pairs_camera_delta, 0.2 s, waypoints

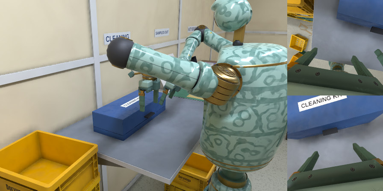R 124 20 1241, -32 82 48, 51 -28 81, 110. L 26 40 1022, 0 95 33, 52 -28 81, 110. Base. Camera 587, 0 -95 -32

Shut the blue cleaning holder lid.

R: position x=+5 y=-10 z=-5 rotation rx=+0.0 ry=+0.2 rz=-0.4 grip=+1 | L: position x=-1 y=+0 z=+0 | base forward=+0 left=+0 turn_left=+0.0
